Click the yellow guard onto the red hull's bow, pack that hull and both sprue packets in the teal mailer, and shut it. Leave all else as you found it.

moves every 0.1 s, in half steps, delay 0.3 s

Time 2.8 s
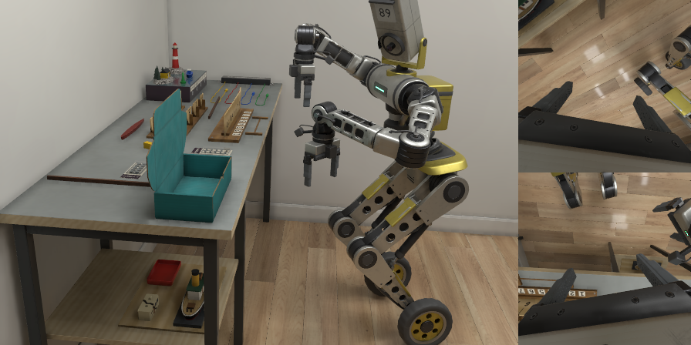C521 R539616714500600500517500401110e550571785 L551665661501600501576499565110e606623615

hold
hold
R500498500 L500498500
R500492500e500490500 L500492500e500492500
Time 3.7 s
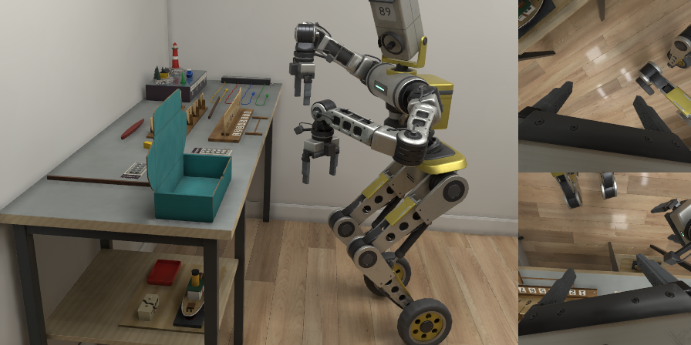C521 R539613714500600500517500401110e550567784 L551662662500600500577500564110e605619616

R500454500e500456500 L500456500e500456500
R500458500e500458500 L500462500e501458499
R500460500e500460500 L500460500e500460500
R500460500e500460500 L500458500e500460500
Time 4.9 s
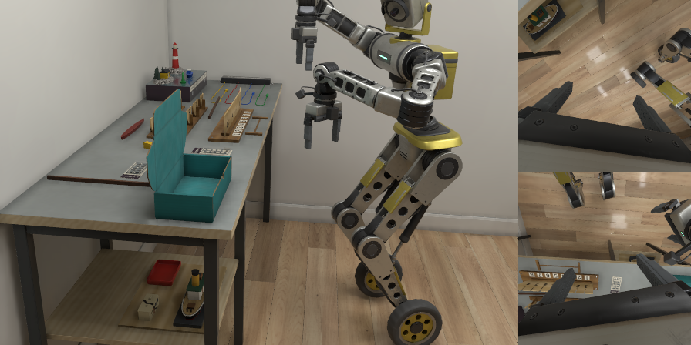C521 R539585714500600500517500401110e550542784 L551635662500600500577500564110e605593616

R500488500 L500486500
L500498500
hold
hold
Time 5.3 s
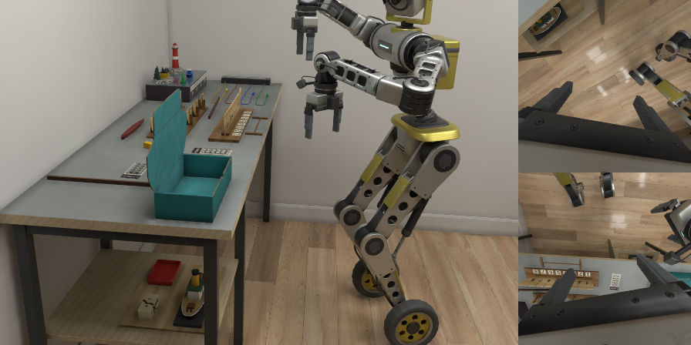C521 R539577714500600500517500401110e550533785 L551627662500600500577500564110e605584616

hold
R500498500
B504500498
B514500495
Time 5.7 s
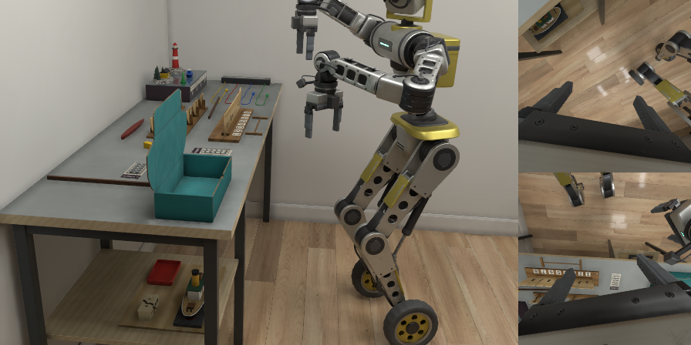C521 R539578714500600500517500401110e550533785 L551627662500600500577500564110e605585616

B527500490
B539499485
B549499481
B557499479
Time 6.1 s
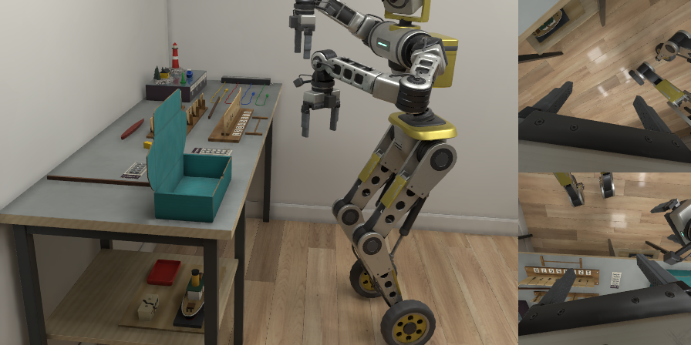C521 R533577715500600500516500401110e545533785 L544627662500600500578500563110e597585616

B561499477
B563499476
B563499476
B560498477
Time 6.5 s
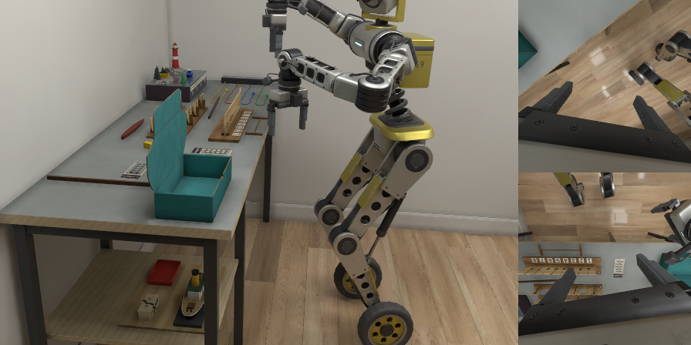C521 R508578718500600500509500400110e524533787 L516627665500600500582500558110e566585615

B554498479
B546499482
B536500486
B524500491
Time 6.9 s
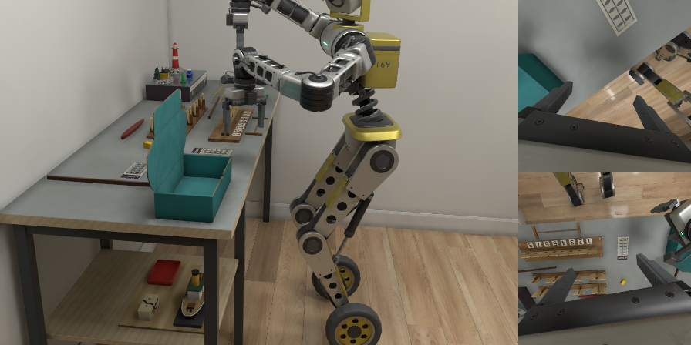C521 R480578724500600500502500400110e502533792 L484627670500600500585500552110e531585617

B511500496
B502500495
B499500488
B501500477
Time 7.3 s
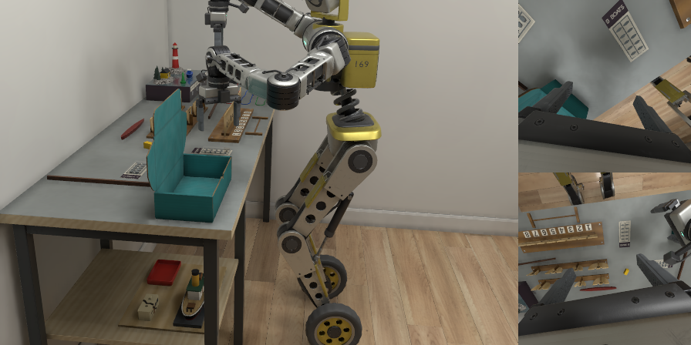C521 R468578727500600500499500400110e492533794 L471627673500600500587500549110e516585618

L499500501 B502500466
B503500455
R500500503 B503500446
R500500503 L499500501 B504500439
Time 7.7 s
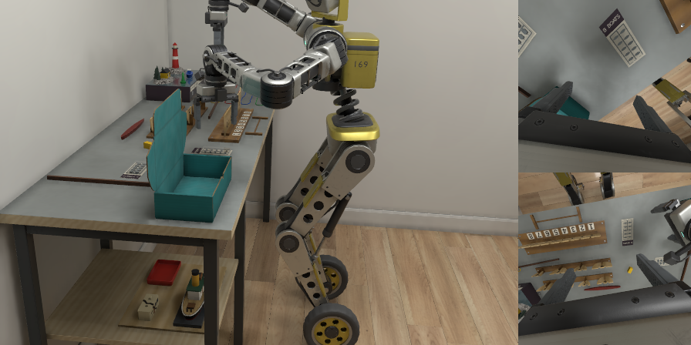C521 R468577731500600500494500400110e494533796 L468627678500600500589500545110e512585620

B504500432
B504500427
B504500424
L501498501 B504499422
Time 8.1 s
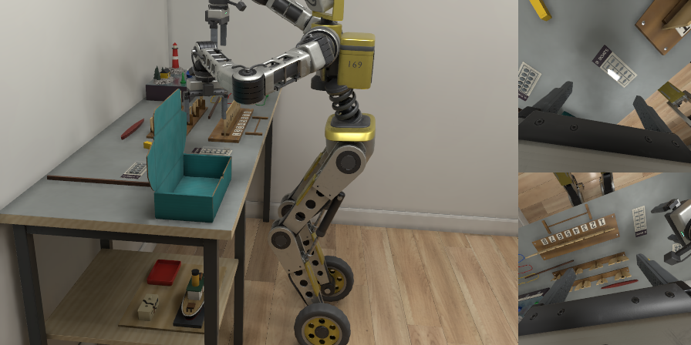C521 R468578752500600500475500403110e507533811 L457627699500600500596500527110e488585635

B504499422
B504500424
L500500500 B504500427
B503500431
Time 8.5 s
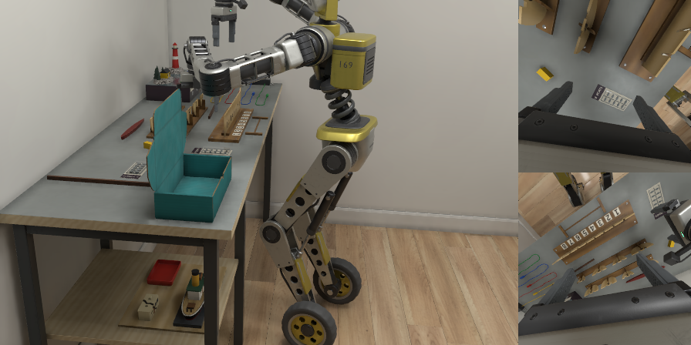C521 R473578775500600500453500412110e525533824 L451627727500600500600500503110e465585657

B503500437
B503500445
B503500454
L499500499 B502500464
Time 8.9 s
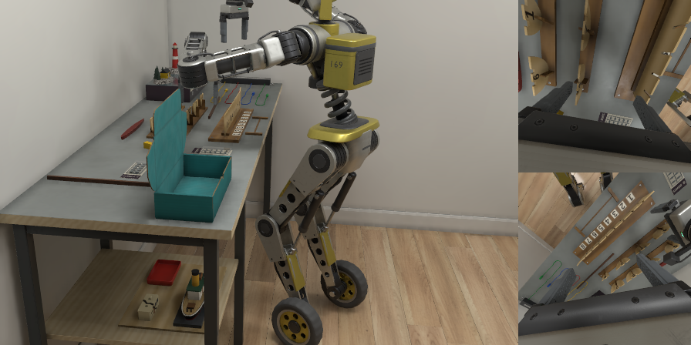C521 R482578795500600500435500424110e543533831 L450627752500600500598500482110e449585681

L500500497 B501500475
B500500486
R497500497 L500500497
hold
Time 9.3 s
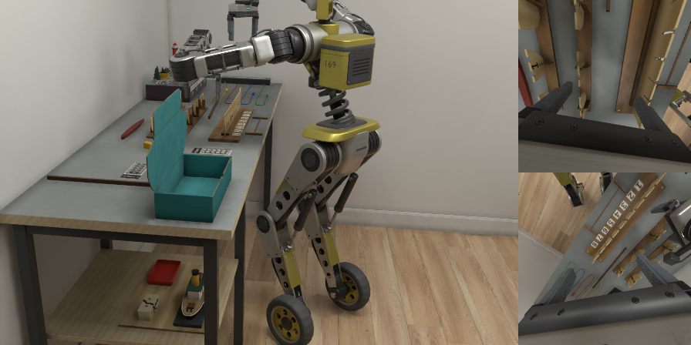C521 R489578804500600500427500432110e554533834 L452627766500600500596500471110e443585695

hold
hold
L458502486504496498490
L415506471508494497481
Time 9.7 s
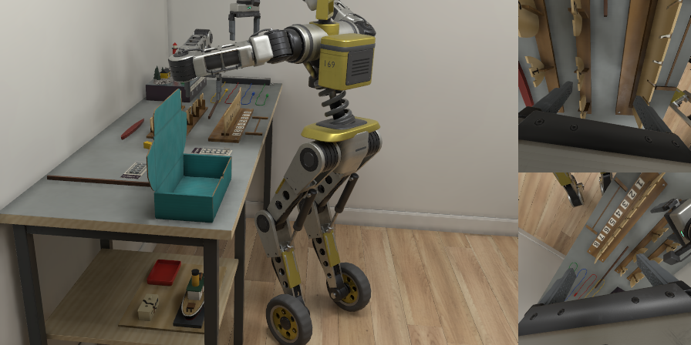C521 R489578805500600500427500432110e554533833 L452627766500600500596500470110e443585696

L396508462511492497500
L398506463513492498490
L399506465513492498500
L401508466511494499490
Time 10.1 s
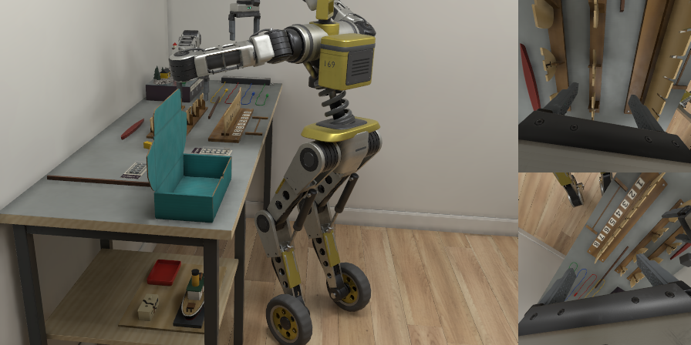C521 R489578805500600500427500432110e554533833 L438628761502600505597499474091e445583687

L399510468511494499500
L399510468511492497491
L399514465510492498500
L401516466511492499490
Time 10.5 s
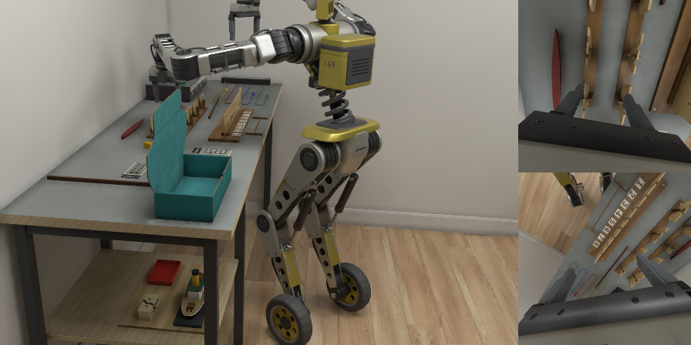C521 R489578805500600500426500432110e554533834 L416630754503599514598500479071e446581682

L401516466511492499500
L407516472511492499500
L443510483
hold
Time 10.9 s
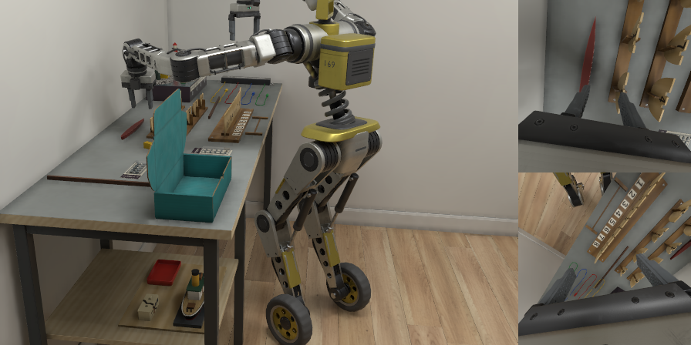C521 R489578805500600500426500432110e554533834 L394633746504597523599499485052e445583685

L499500501
hold
hold
hold
